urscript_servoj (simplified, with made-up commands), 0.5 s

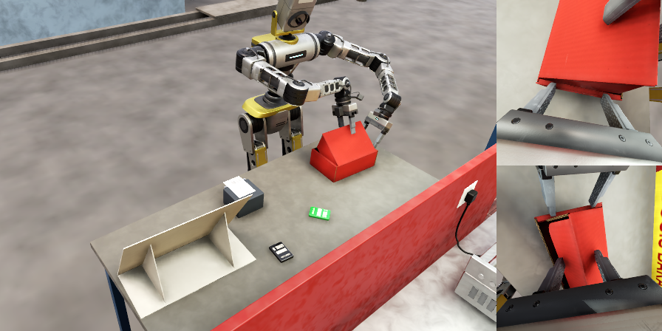R joints 84 -3 -99 97 59 -88 14, 400 92 151, 43 -1 -91, 90 -3 43, 56. L joints 59 55 -75 94 99 -64 -62, 443 186 92, -1 -51 -86, -100 3 0, 85. Torso joints 461. Base. Camera 1462 -1205 1117, -66 47 -59, 56 83 3
right: servoj([1.4680, -0.0450, -1.7284, 1.6898, 1.0217, -1.5316, 0.2481])
right: rq_move(125)
left: servoj([1.0341, 0.9545, -1.3109, 1.6409, 1.7258, -1.1141, -1.0785])
left: rq_move(59)
set_torso([0.461])
set_base([0.000, 0.000, 0.0000])

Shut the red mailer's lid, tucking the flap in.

right: servoj([1.4149, -0.0599, -1.7950, 1.6538, 0.9671, -1.4816, 0.2757])
right: rq_move(110)
left: servoj([1.0224, 0.9458, -1.3230, 1.6328, 1.7047, -1.0989, -1.0786])
left: rq_move(58)
set_torso([0.462])
set_base([0.000, 0.000, -0.0002])
